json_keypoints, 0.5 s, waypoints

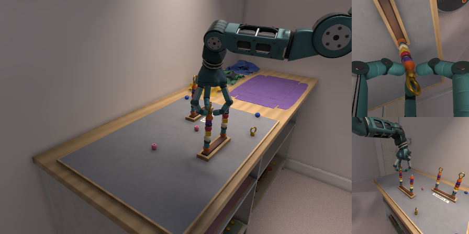R 590 99 169, -14 17 -97, -63 75 22, 20, tips 0 -18 137, 16 9 136, -16 9 136. Base. Camera 259 738 510, 52 -73 -44, -81 -59 2
{"arm": {"points": [606.9, 78.0, 285.7, 602.4, 84.0, 164.3, 577.3, 113.9, 173.3], "thumb": [0.0, -18.2, 136.7], "index": [15.9, 9.2, 136.4], "middle": [-16.0, 9.3, 136.2]}, "base": [0.0, 0.0, 0.000]}

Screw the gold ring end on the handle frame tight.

{"arm": {"points": [606.2, 78.1, 285.8, 599.2, 87.7, 165.4, 579.8, 111.0, 172.4], "thumb": [0.0, -13.2, 136.7], "index": [11.9, 7.2, 136.4], "middle": [-12.0, 7.3, 136.2]}, "base": [0.1, 0.0, 0.000]}
